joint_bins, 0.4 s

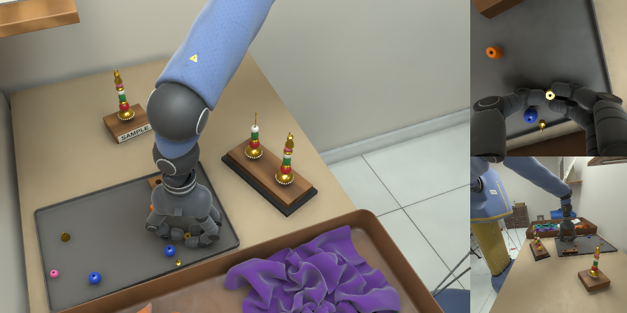R joints 97 28 -121 89 -63 6 -19, 837 -179 7, 1 0 -100, -98 18 -1, 5, tips 0 -16 159, 15 13 160, -15 10 160. Torso joints 705. Base. Camera 807 324 820, -9 -66 -75, -99 13 1

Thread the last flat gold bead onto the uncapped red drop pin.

135 131 131 134 121 131 130 2 128 128 128 128 128 128 128 128 128 128 128 128 128
